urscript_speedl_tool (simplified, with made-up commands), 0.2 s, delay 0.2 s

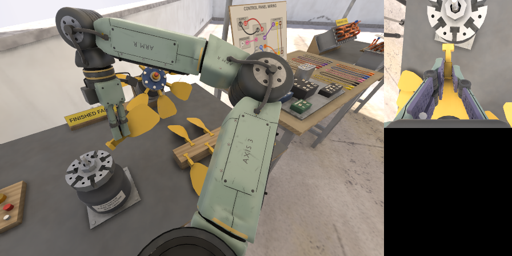R -210 312 320, 2 98 -17, -73 13 67, 13. Base. Camera 558, 0 69 73, 100 0 0

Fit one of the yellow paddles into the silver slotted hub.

speedl(in_tool([0.011, 0.009, 0.045, 0.01, 0.02, 0.05]), a=5)
rq_move(241)
set_base([0.000, 0.000, 0.00])
